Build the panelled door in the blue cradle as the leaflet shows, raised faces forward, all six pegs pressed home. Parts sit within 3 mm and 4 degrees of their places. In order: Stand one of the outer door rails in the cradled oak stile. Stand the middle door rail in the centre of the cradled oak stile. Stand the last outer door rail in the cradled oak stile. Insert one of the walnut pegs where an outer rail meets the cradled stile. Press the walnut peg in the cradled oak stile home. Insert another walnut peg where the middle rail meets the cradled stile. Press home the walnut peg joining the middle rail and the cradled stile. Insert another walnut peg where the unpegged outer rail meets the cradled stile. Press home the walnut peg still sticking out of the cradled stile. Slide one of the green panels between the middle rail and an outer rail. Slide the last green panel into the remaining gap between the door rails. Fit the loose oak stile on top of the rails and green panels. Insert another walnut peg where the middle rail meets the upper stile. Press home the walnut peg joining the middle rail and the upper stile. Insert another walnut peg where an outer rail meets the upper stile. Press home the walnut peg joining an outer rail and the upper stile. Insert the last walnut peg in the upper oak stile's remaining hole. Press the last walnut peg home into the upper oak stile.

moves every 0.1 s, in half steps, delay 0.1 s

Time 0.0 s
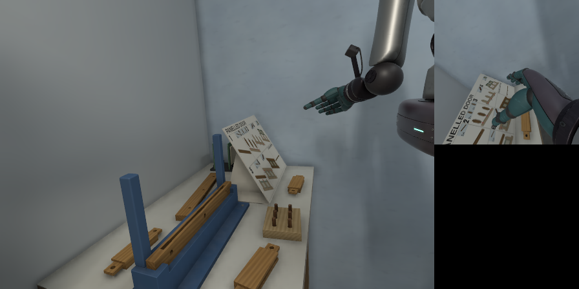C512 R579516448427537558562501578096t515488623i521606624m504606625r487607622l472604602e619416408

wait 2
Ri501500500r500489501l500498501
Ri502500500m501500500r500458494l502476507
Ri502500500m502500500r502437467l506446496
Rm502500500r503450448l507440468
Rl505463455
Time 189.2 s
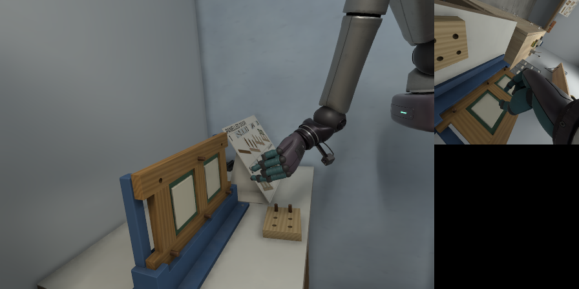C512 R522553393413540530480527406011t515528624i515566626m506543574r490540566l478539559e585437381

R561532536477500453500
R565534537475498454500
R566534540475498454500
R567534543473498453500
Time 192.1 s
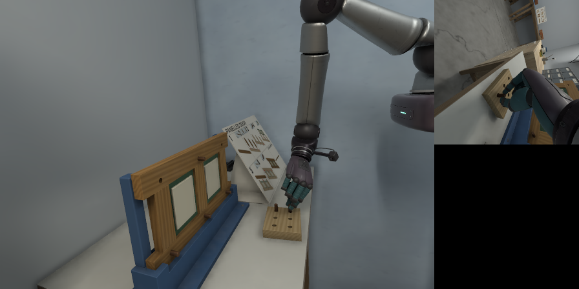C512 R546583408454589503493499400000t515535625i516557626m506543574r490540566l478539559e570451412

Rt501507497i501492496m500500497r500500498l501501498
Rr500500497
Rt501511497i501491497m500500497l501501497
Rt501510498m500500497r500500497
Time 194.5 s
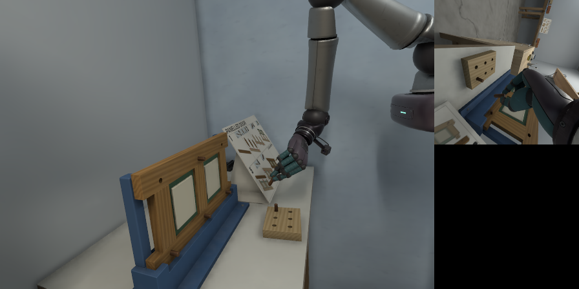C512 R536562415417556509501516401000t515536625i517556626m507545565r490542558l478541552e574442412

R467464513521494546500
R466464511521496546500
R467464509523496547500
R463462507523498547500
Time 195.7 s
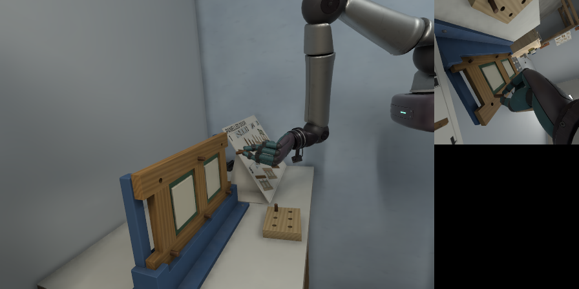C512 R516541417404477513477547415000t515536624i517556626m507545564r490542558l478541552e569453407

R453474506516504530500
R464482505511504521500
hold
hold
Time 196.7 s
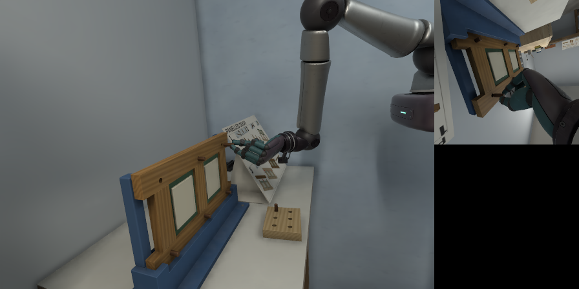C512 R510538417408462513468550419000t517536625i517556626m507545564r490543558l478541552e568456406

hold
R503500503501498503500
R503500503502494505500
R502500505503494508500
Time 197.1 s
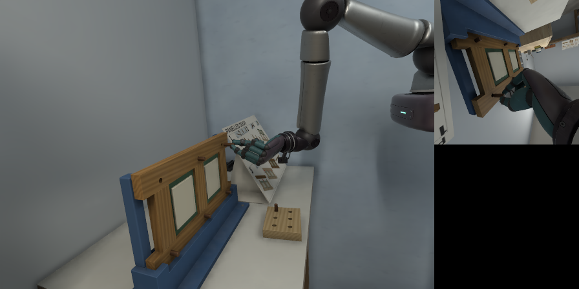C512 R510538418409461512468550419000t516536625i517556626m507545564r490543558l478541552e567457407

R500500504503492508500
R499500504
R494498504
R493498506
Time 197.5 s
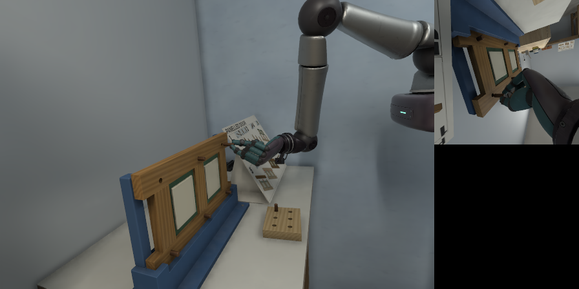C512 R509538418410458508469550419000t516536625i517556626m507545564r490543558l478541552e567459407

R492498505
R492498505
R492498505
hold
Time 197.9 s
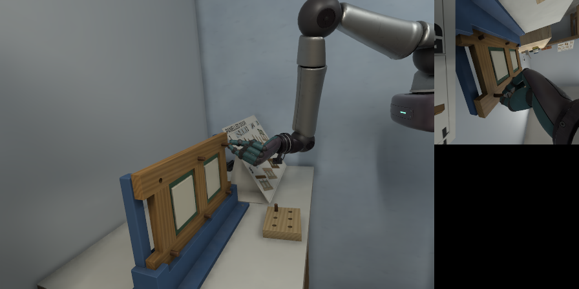C512 R507538419410458508469550419000t516536625i517556626m507545564r490543558l478541552e566459407

hold
hold
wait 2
R497498503
R492498505
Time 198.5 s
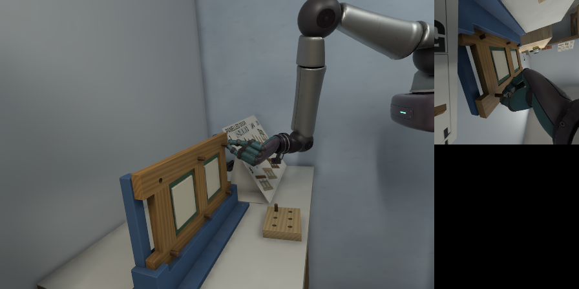C512 R507538419410458508469550419000t516536625i517556626m507545564r490543558l478541552e566459408

R486498508
R486498510t501507498i501492498
Rt500502499i500497499
Rt500499500i500501500
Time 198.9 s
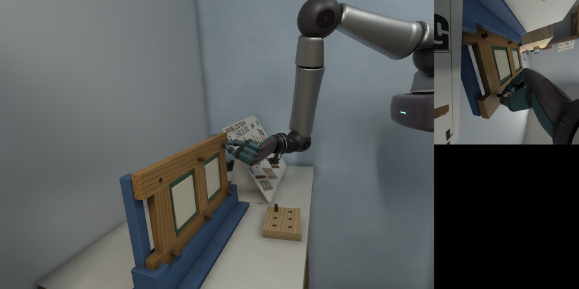C512 R505538420410458508469550419000t516536625i517557627m507544564r490543558l478541552e566460408

Rt500497500i500503500
Rt500495500i500505500
Rt500495500i499506499m500498503r500498503l501498502
Rt500498500i499503499m500498504r500498504l501498503
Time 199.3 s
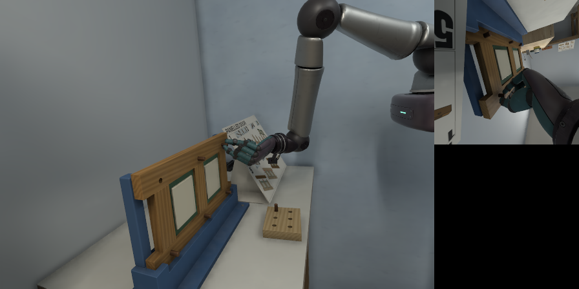C512 R504538420410458508469550419005t515532625i516560626m507544565r490542558l478541552e566460408

Rm500498505r500500504l501498503
R504498500t499498500i499503500m500501506r500500504l500500505
R518496498t500498500r500501503l500501503
R531494497m500501504r500500502l500500503
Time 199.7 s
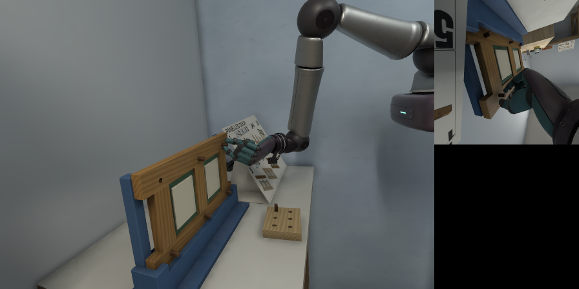C512 R504538420410458508469550419007t515530625i515563626m507542570r490541562l479539556e566460408

R538490506r500500502
R534484517
R519486522r500499501
R504490519
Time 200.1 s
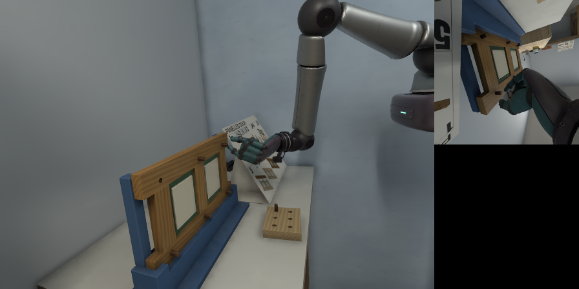C512 R509537420410458508469550419010t515529625i515566626m507543574r490541565l479539559e567458408

R489496513
R481498512
R475498514
R475498516
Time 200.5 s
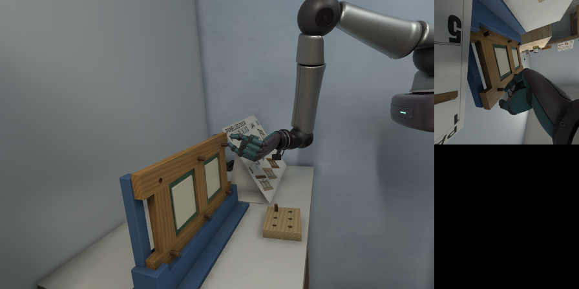C512 R508536423410458508470550419011t515529625i515566626m507543574r490540566l479539559e567458409

R480498514
R482498513
R495498507
R508498501i501499500
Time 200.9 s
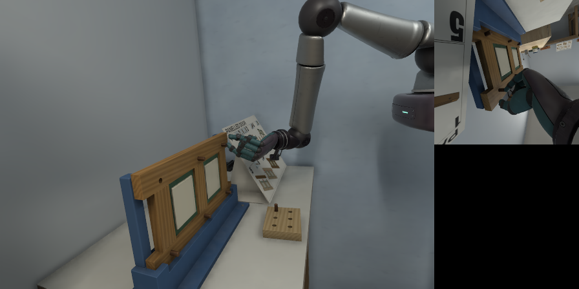C512 R507536423409458507471550418010t515529625i515566625m507543574r490540566l479539559e567459410

R523498496
R531498491
R531498491
Ri500497500
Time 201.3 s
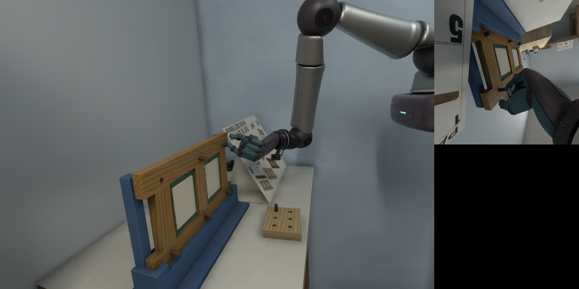C512 R509536423409458508470550419011t515529625i515567626m507543574r490540566l479539559e567458409

hold
Ri500499500
hold
hold
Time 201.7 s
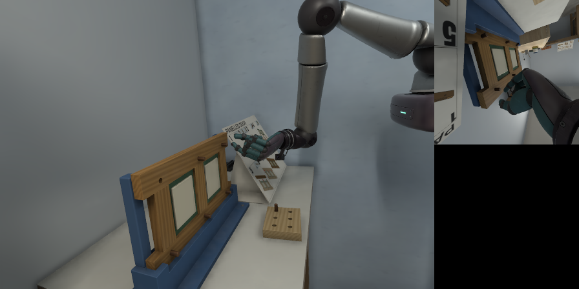C512 R511536422410458508469550419010t515529625i516564626m507543574r490540566l479539559e567458409

R502500501
hold
R499500502
R494500504
R486500508
R481498510
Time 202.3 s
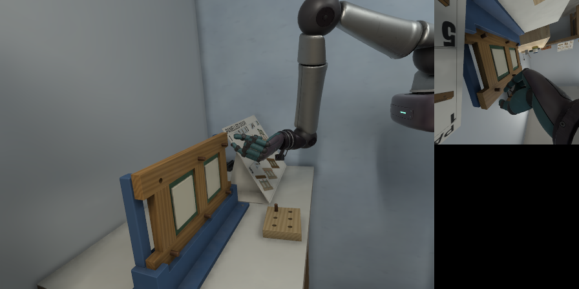C512 R511536422410458508469550419010t515529625i516565626m507543574r490540566l479539559e567458409

R478498513
R476498512
R475498514
R469496518i500502500
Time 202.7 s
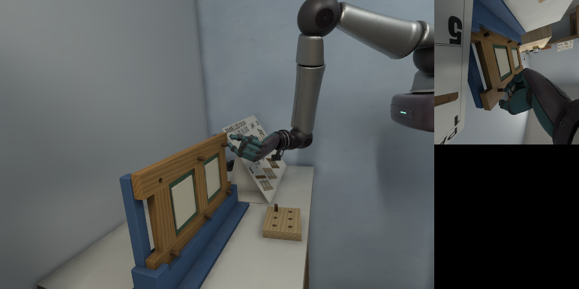C512 R508536423409458508470550419009t515529625i515564625m507543574r490540566l479539559e567459409

R469496518
R472496517i500503501
R488496510
R506496502i500504502
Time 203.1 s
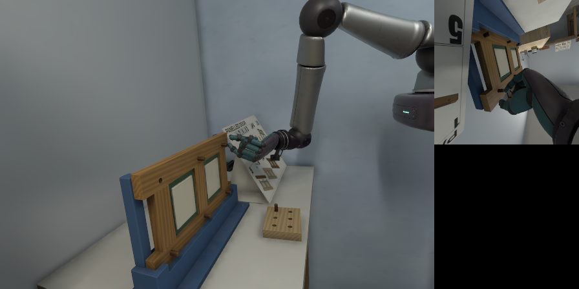C512 R508536422409459506472550418009t515529625i515563624m507543574r490540566l479539559e567459410

R523496496
R535496487
R534496485i500503501
R528496489i500499500
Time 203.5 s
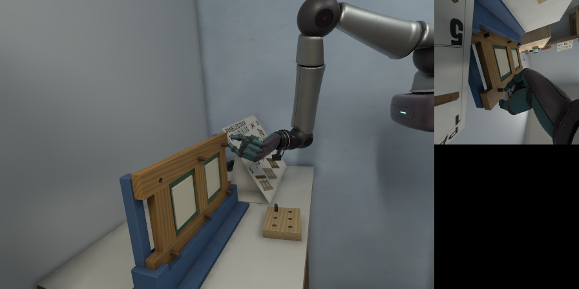C512 R509536423409459508470550419011t515529625i515567626m507543574r490540566l479539559e567458409

Ri500498499
hold
hold
hold
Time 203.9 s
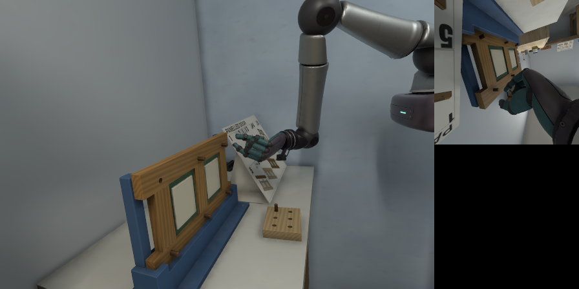C512 R512536421410458508469550419010t515529625i515565625m507543574r490540566l479539559e567458408

hold
hold
R515502495493502491500
R528508489486506482500
R533514487479510471500
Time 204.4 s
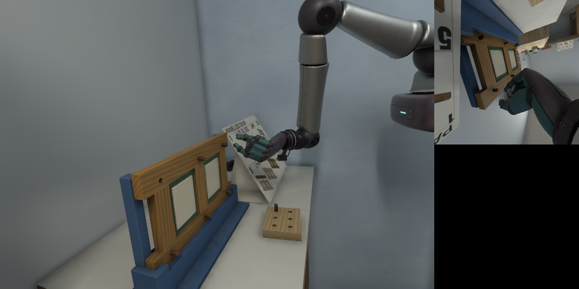C512 R514537420408462510470549418010t515529625i515565625m507543574r490540566l479539559e567457408

R533520487475512465500
R530522490472512461500
R528524489470512461500
R527526491469512458500
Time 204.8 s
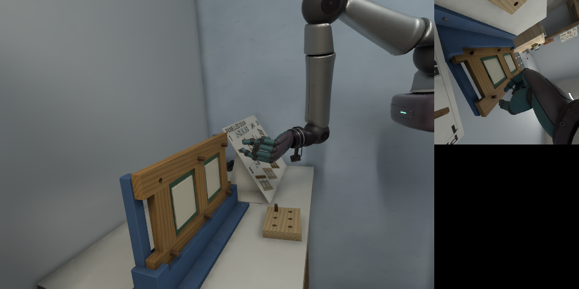C512 R518541419404482520474542413010t515529625i515565625m507543574r490540566l479539559e570450408

R528526489469512458500
R528526489471512459500
R528528489471514459500
R528528489471514459500
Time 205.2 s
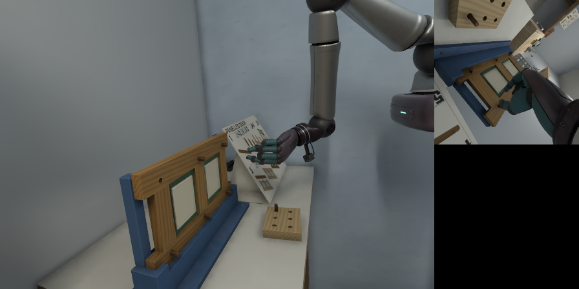C512 R521546417404505527476534409010t515529625i515565625m507543574r490540566l479539559e572445409

R527528491471514459500
R527528491470514461500
R527526491470514461500
R525528490471514459500
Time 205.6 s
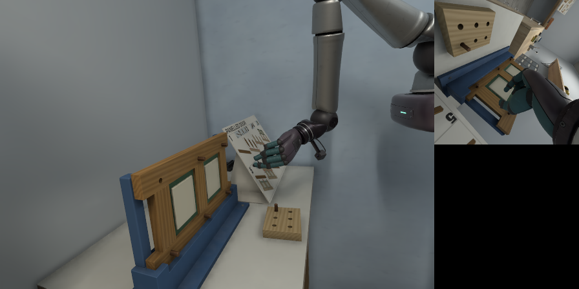C512 R525551416410530531475525406010t515529625i515565625m507543574r490540566l479539559e575440410

R526528488471514459500
R527528491471514459500
R526528488471514459500
R526528488471514459500
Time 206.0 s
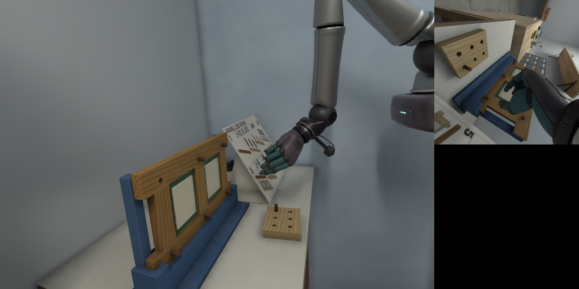C512 R530557414421554531473515405010t515529625i515565625m507543574r490540566l479539559e578436413

R525528490471516459500
R525528490471516459500
R525530490471516459500
R523530490473516460500
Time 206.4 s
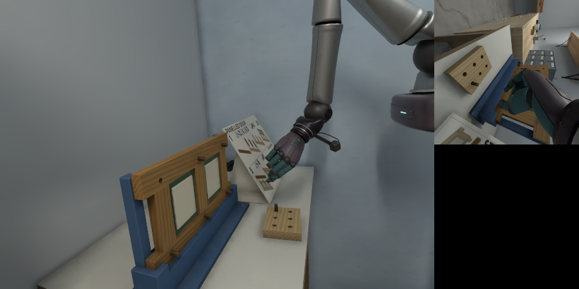C512 R534563412438574527467506406010t515529625i515565625m507543574r490540566l479539559e580433418

R519534490474516462500
R508550497479512471500
R500564500486508480500
R497556503
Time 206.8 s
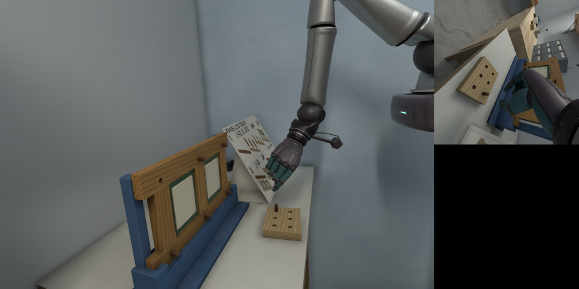C512 R537569410456587520460501408010t515529625i515565625m507543574r490540566l479539559e580434424

R497534503
hold
hold
hold
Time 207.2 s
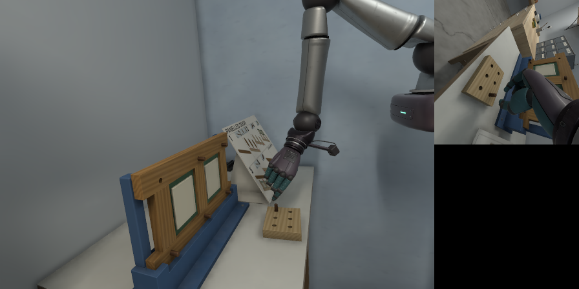C512 R536575411459589519459500409010t515529625i515565625m507543574r490540566l479539559e576440426

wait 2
R504516501499500502500
R504532501
R504542501
R502538501499500502500
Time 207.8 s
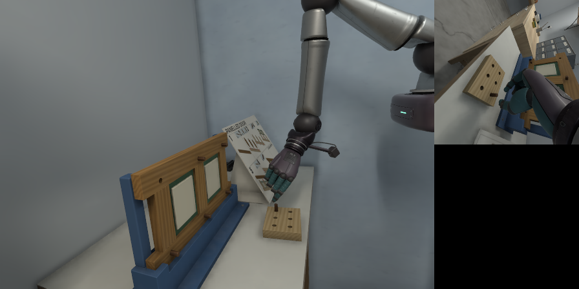C512 R536577411458589519459500409010t515529625i515565625m507543574r490540566l479539559e575442426

R504526501
R504514501t500506500i500496500
R502506501
Rt500506499i500496500
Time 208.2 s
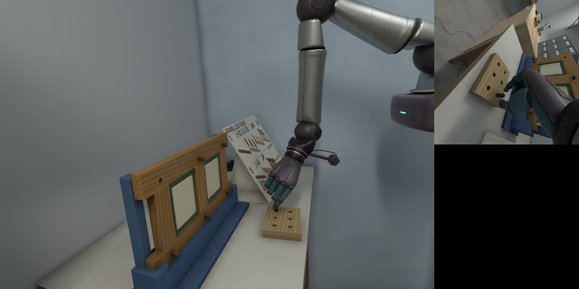C512 R536582411458589518459500409009t515530625i515564625m507543574r490540566l479539559e572447426

Rt500506499i501495500
Rt500505500
Ri500495500
Rt500501499i500497499
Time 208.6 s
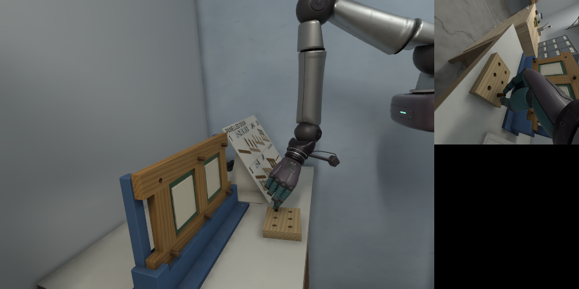C512 R536583411458589518459500409000t515537625i516559626m507543574r490540566l479539559e572448426

Rt501505497i501493497m500500497r500500498l500501498
Rt501506497r500500497l501500497
Rt501508498i501494498m500500497l501500497
Rm500500497r500500497l501501497
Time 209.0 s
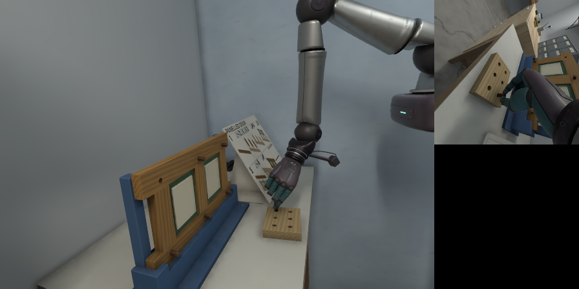C512 R536583411458589518459500409000t515537624i516557625m507543572r490540563l479539557e572448426

Rm500500497r500500497l500500498
Ri501493498m500500497l500500498
Rm500500497r500500497l500500498
hold
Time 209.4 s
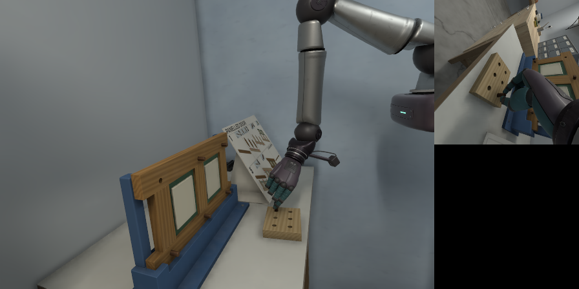C512 R536583411458589518459500409000t515537624i516558625m507544568r491540560l479539554e572448426

Rm500500497r499501498l500501499
hold
R502496501
R502484501m500501499r500502499l500501499
R500470500499500502500
R493458491505498510500
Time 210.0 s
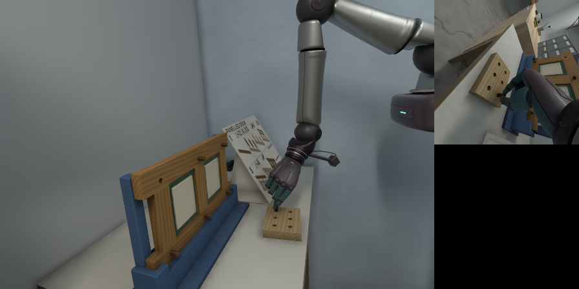C512 R536582411458589518459500409000t515537624i516558625m507544565r490541558l478541553e572448426

R483452478509496523500
R470452461513494533500
R459456450517492541500
R450458440519492546500
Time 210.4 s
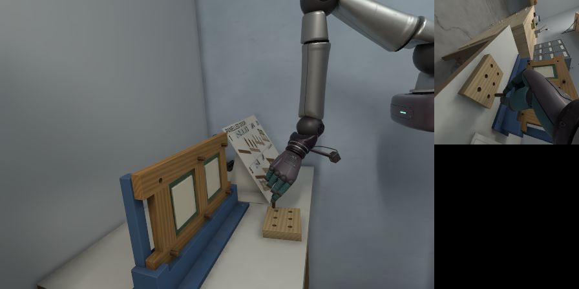C512 R532575407448583521461499408000t515537624i516558625m507545564r490543557l478541552e574443419

R447460437521492546500
R445460432520492548500
R443460431520494548500
R444460427522494549500
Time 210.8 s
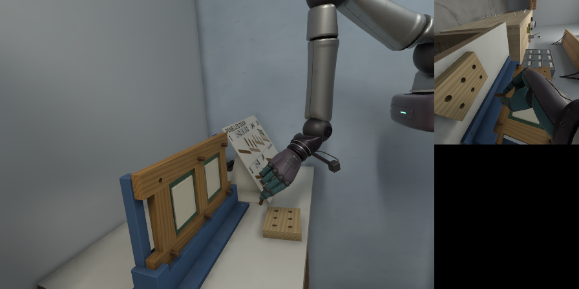C512 R524569398431567526465500406000t515537624i516558625m507545564r490543557l478541552e573444410

R442460427523494547500
R443460425523494547500
R441460424523496547500
R442460422523496547500
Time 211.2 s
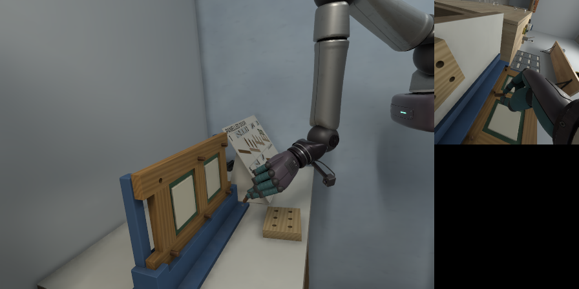C512 R514562387415544530468503405000t515537624i516558625m507545564r490543557l478541552e573448397

R441458420525498548500
R441458420525498546500
R441456420525498546500
R443458420523498545500
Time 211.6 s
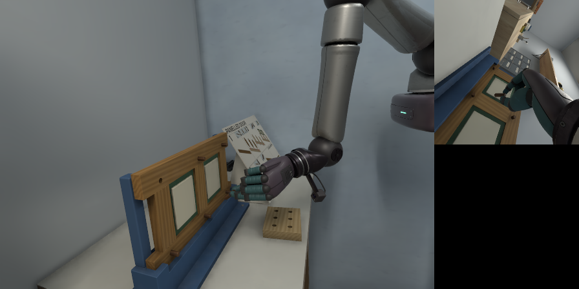C512 R504555375407517532468507405000t515537624i516558625m507545564r490543557l478541552e573453385

R442458422523498545500
R442458422525498546500
R441458424525498546500
R442458427525500546500
